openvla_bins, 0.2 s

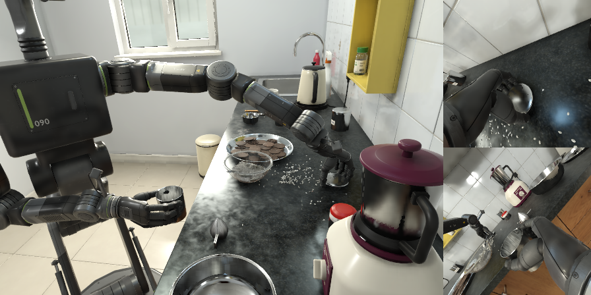R -143 143 795, 84 -19 50, 54 32 -78, 68, tips 15 5 125, 21 88 126, 4 89 125, -12 90 122, -28 89 109. L 355 101 881, 8 90 43, -94 21 -27, 72, tips 15 -2 125, 21 -88 125, 4 -89 125, -13 -81 121, -28 -84 109. Camera 1410, -6 -90 -42

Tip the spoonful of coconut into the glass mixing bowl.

129 149 138 129 128 128 142 128 128 128 128 128 128 128 128 128 128 128 128 128 128 128 128 128 128 128 128 128 151 128 128 128 128 128 128 128 128 128 128 128 128 128 128 128
